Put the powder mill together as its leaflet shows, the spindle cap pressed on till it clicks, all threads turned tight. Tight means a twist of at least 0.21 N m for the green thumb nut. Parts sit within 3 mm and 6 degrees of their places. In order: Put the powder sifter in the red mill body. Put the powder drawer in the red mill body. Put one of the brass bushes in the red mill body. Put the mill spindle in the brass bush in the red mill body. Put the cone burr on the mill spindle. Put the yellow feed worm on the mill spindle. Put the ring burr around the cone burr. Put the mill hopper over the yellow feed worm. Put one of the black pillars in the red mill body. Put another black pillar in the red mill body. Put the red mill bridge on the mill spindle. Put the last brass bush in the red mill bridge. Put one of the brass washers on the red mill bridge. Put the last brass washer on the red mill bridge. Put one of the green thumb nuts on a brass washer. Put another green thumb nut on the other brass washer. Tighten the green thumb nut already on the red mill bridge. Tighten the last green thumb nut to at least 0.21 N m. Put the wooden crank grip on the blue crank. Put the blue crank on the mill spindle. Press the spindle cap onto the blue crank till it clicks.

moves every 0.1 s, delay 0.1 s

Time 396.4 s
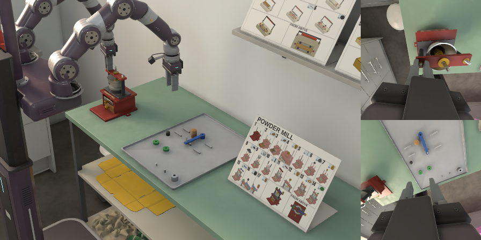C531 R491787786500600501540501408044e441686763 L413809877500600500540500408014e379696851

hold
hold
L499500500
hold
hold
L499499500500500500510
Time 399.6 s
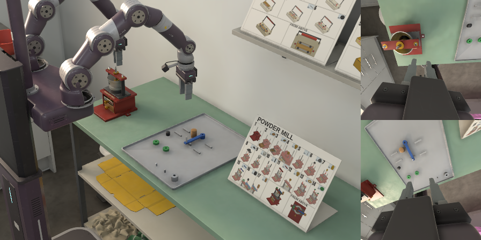C531 R509788762499600500540501408044e459686741 L432787841500600501540501408024e389680817

B499467500
R495497504 B500483500
hold
hold
hold
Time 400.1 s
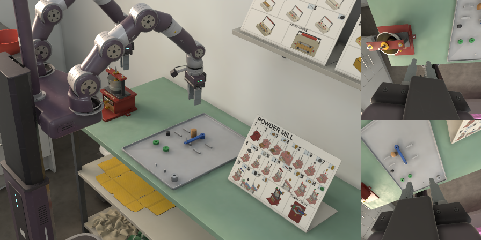C531 R513787756500600500540500408044e464686734 L436787836500600500540500408024e394680810

hold
hold
hold
hold
hold
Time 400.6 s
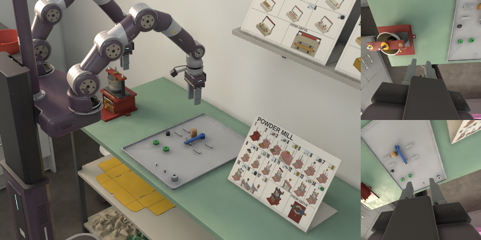C531 R514788756499600500540500408044e464686734 L437787835500600501540501408024e394680810

L498500500500500500519
L501504496
L505509491
L510517484
L515525477
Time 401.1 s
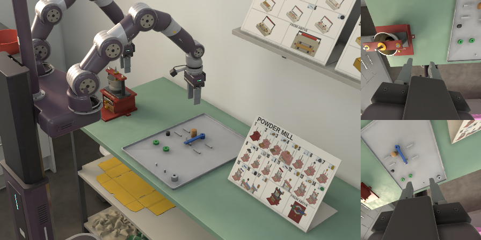C531 R513787756500600500540500408044e464686734 L438790833500600501540501408043e396682809

L518531473
L520534470
L520534469
L520535469
L520535469
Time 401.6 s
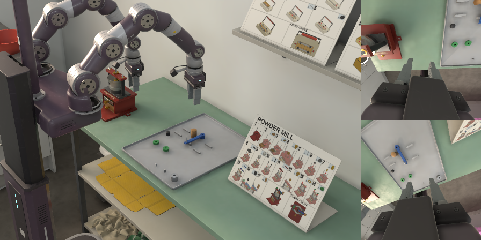C531 R514788756500600500540500408044e464686734 L449808817499600501540501408043e408693805

L521536469
L521535469
L521535469
L520535469
L520535469
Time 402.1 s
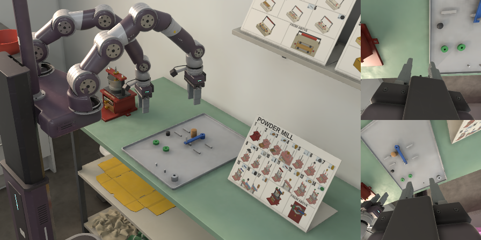C531 R514788756500600500540500408044e464686734 L460827801499600501540501408043e420710796

L520535470
L520533471
L518530474
L515524479
L509517485
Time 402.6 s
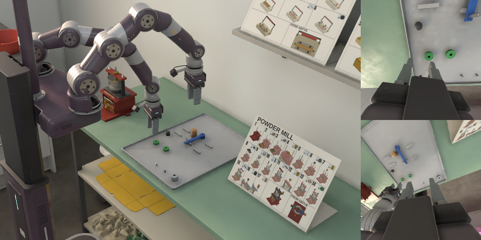C531 R514788756500600500540500408044e464686734 L471846785499600501540501408043e428734784

L505509491
L503504496
hold
hold
hold
L500503499
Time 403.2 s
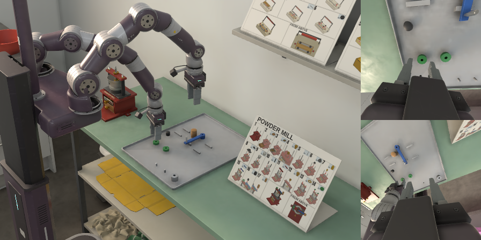C531 R514788756500600500540500408044e464686734 L473849782500600500540500408043e428738783

L501509498
L501516497500500499500
L501519497
L499516498
L499510499
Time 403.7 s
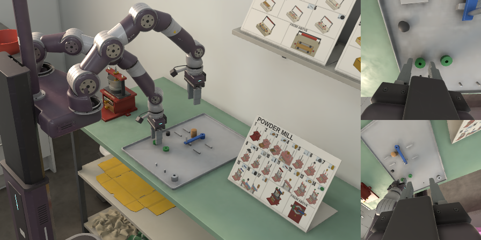C531 R514788756500600500540500408044e464686734 L474855781500600500540500408043e428744782

L499504500
hold
L499499500
hold
L499499500500501500460
L499499500500501500460
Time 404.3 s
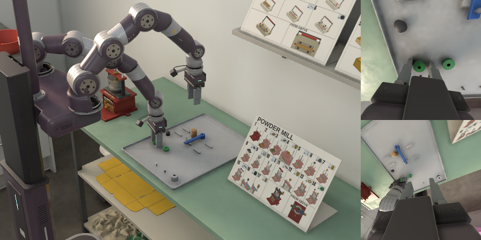C531 R514788756500600500540500408044e464686734 L474858781500600500540500408043e428748782

L498499500500500499460
L498499500500500499490
L499498500500500500490
L499492500500500500490
R498500500 L498483502500499500500
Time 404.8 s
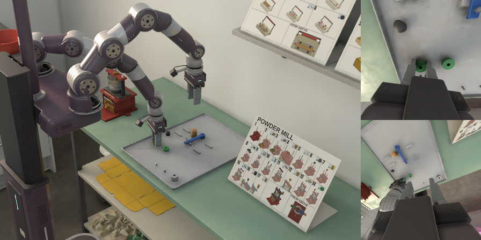C531 R514788756499600500540500408044e464686734 L474858781501600500540500408027e428747782

R495505501 L495472507500496500500
R492512503 L491463514499492501500
R486523506 L487459524499487501500
R481534508 L483459531500482501500
R477542509 L482458534500480501500
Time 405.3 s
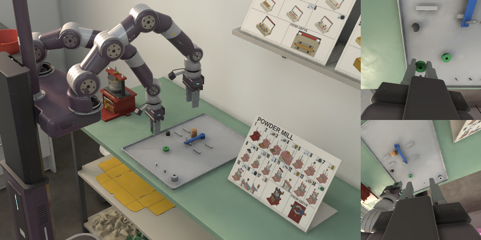C531 R511793757499600500540500408044e465688736 L471843786501600500549499413027e427731786

R476546510501500500500 L482458534500480501500
R475547510 L482459534500481501500
R475547509 L482459534501481501500
R474547509 L482458534501480502500
R475546510 L482459534500480502500
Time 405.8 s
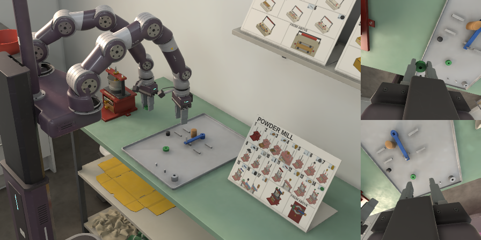C531 R498820763499600500540501408044e469704746 L462819806502600500579499439027e418705799

R475546510 L482459534500481501500
R476546510 L482458534500481501500
R479540509 L482458534500480501500
R482532506 L483460532500481501500
R487522504 L485465528500483501500
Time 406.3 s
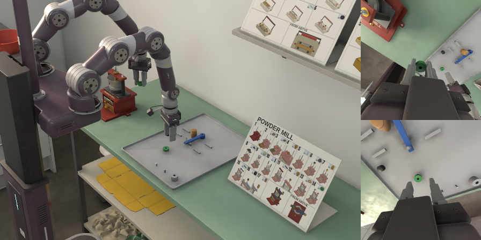C531 R486844768499600500540500408044e469721755 L454798824501600500595499470027e406690807

R492514503 L487470524500486501500
R496506501 L490479517500490501500
R498502500 L493486511500493501500
R499500500 L497493505
L499497502501499500500
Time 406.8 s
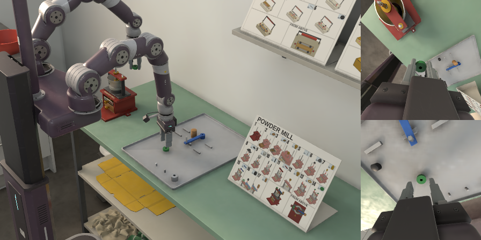C531 R484849769499600500540501408044e469725757 L449787834500600500599500488027e401685809

hold
L499499499
hold
hold
R499503499
R499508499
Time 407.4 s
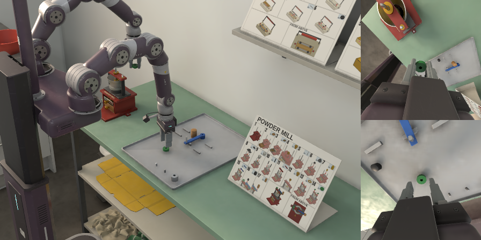C531 R484849769499600501540501408044e469725757 L449786834500600500599500489027e400685809

R499514499
R499517499
R499515499
R499509499
hold
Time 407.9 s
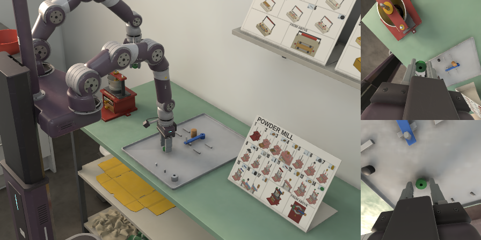C531 R484857769499600500540501408044e469732757 L449786834500600500599500489027e400685809

R499500500500500499460
R499499500500500500460
R499499500500500500472
hold
R499498499
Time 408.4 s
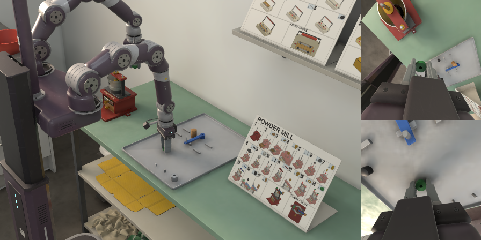C531 R484858769499600500540501408028e469733757 L449786834500600500599500489027e400685809

R499492499
R499483500
R498469502500495500500
R497457504500490500500
R496449507500484500500
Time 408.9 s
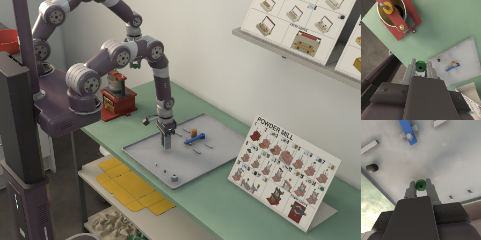C531 R483848769500600501544501410028e468721757 L449786834500600500599500489027e400685809

R496446509499479500500
R495444510499476500500
R495443510499476501500
R495445510499477501500
R495444510499476500500
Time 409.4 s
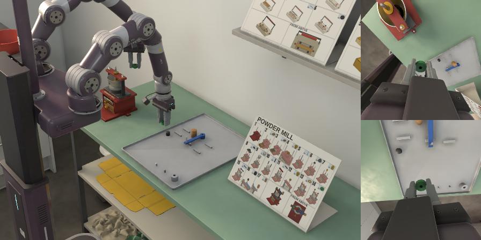C531 R482823774500600501572500431028e460701755 L449786834500600500599500489027e400685809

R495444510500476500500
R495446510500477501500
R496452509499480501500
R496460507499483500500
R497470505499487500500
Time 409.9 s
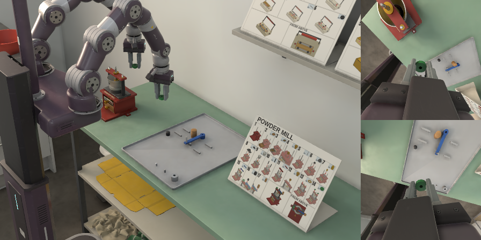C531 R480795779500600501594500466028e449683748 L449786834500600500599500489027e400685809

R498481503500492500500
R499491501500496501500
hold
R499499500500500500500
hold
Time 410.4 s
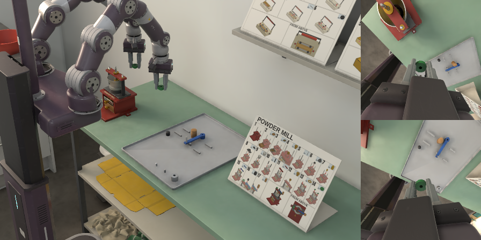C531 R479786781500600500598500479028e445678746 L449786834500600500599500489027e400685809

R499499499
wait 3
R499499499
hold
hold
B500503500
B500513500
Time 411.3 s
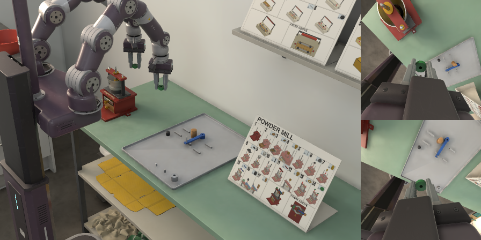C531 R479786781500600500598500479028e445678746 L449786834500600500599500489027e400685810

B500528499
R496499503 B501542499
L494500505499500499500 B501552499
B501559500
B501561500
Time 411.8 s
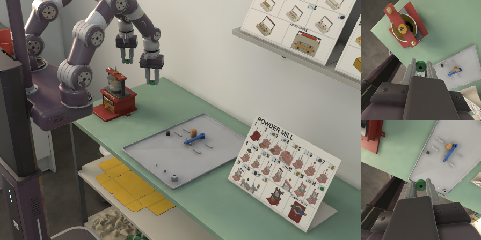C531 R467786796500600500598500478028e435678759 L437786849500600500599500489027e390685823

B501559499
B501552499
B500542499
B500530500
B500515500
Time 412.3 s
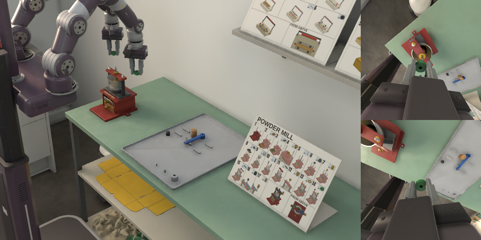C531 R449786819500600500598500478028e416678783 L419786872500600500599500489027e371685847

hold
hold
hold
hold
hold
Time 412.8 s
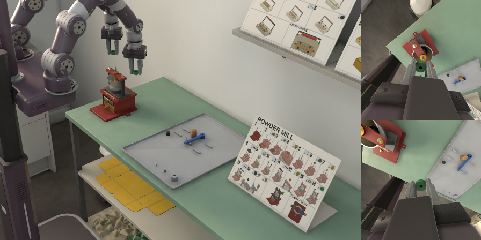C531 R450786818500600501598500478028e415678784 L420786871500600500599500489027e371685848

hold
L498499500
hold
hold
hold
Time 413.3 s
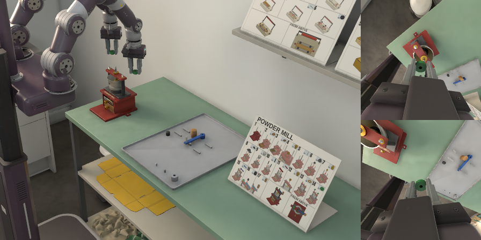C531 R449786819500600500598500478028e415678784 L419786872500600500599500489027e370685848

L497504502
L495510505
L492518509
L489526512
L489528513
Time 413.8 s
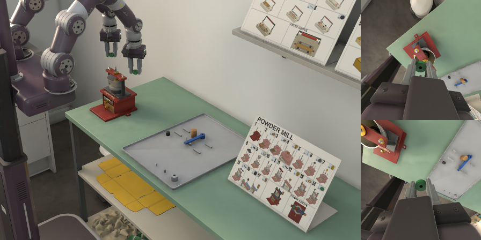C531 R449786819500600500598500478028e415678784 L417792875500600500599500489027e371687850

L490524512
L492517509500499500500
L495510505
L498504502
hold
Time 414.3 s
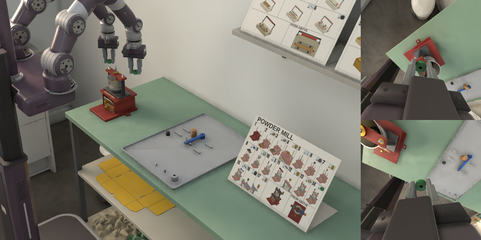C531 R449786819500600500598500478028e415678784 L414802880500600499599500490027e373694855

L499499499
hold
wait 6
L499500498
L499501496
L499502495
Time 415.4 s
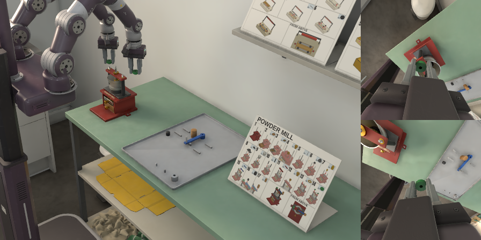C531 R449786819500600500598500478028e415678784 L414803880500600500599500490027e373694855

L499502495
L499502495
L499502495500500499500
L499501495
L499501496
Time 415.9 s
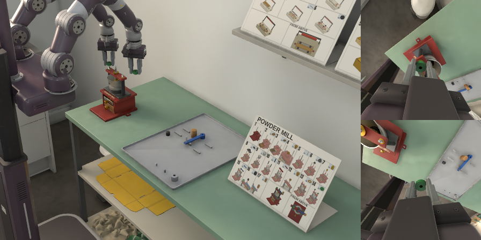C531 R449786819500600500598500478028e415678784 L414804878501600500599499490027e374694855

L499502497
L499504498
L500504499
L500504500
L499504499
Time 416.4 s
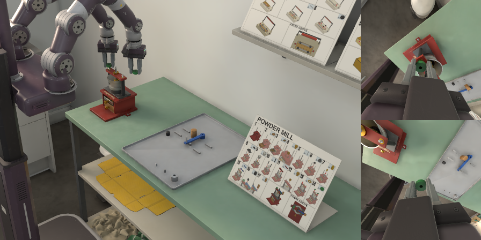C531 R449786819500600500598500478028e415678784 L414806877500600499599500489027e375696855

L499503499
L499502499
L499500499
hold
hold
L499500499500513500500
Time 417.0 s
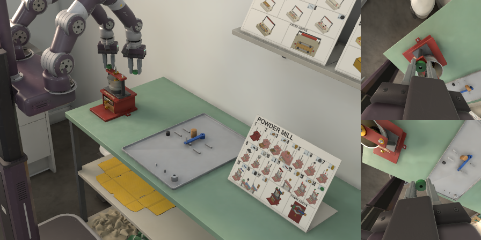C531 R449786819500600500598500478028e415678784 L414807877501600500599499489027e375696855

L499500499500528500500
L499500499500541500500
L499500499499550500500
L499500499499554500500
L499500499500555500500
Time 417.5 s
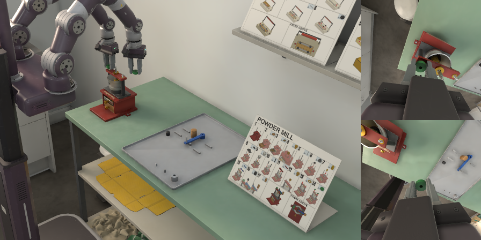C531 R449786819500600500598500478028e415678784 L414807877500600499572499431027e375696855

L499500499500555500500
L499500499500555500500
L499500499500554500500
L498500499500555500500
L498500499500555500500
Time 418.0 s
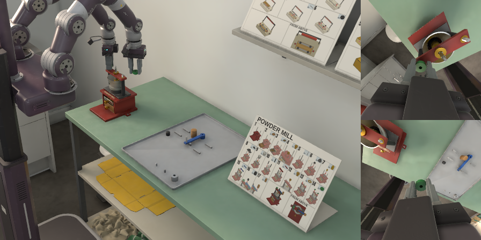C531 R449786818500600500598500478028e415678784 L414808876499600500470500405027e376697854

L498500500500555500500
L498500500500555500500
L498500500500555500500
L499500500499555500500
L499500500499555500500
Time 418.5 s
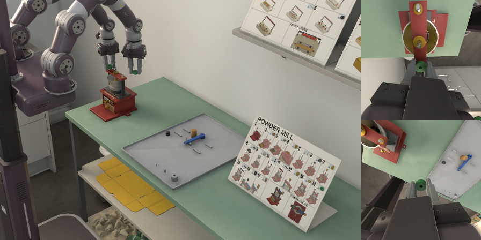C531 R449786818500600500598500478028e415678784 L414808876500600501403500475027e375696854

L499500501500555500500
L499500501500553500500
L499500501500545500500
L499500501500536500500
L500500501500520500500
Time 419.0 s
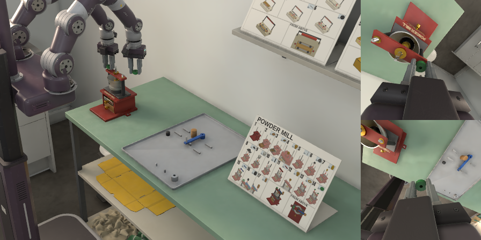C531 R449786818500600500598500478028e415679784 L413808876500600501419500559027e375696854

L500500500500507500500
hold
hold
L499499500500500500500
hold
hold
